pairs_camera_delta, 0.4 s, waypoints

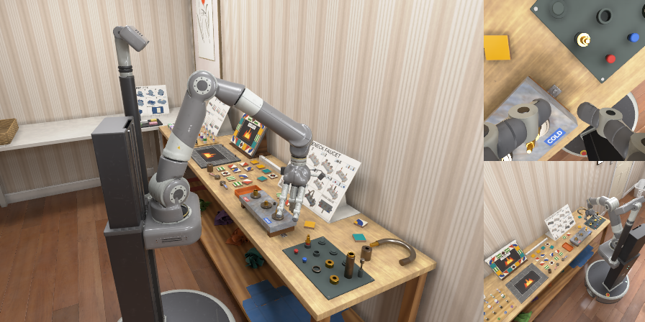R 209 175 1293, -2 94 33, -38 30 -88, 27, tips 0 -26 176, 30 122 159, 0 24 178, -30 122 159. Base. Camera 822, -1 -92 -39

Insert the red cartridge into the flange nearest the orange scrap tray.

position x=+50 y=+86 z=-31 rotation rx=+0.3 ry=-1.0 rz=-1.1 grip=+1 thumb thumb_x=+0 thumb_y=+0 thumb_z=-1 index index_x=+0 index_y=+3 index_z=-3 middle middle_x=+0 middle_y=+1 middle_z=-1 ring ring_x=+0 ring_y=+3 ring_z=-3 | base forward=+0 left=+0 turn_left=+0.0
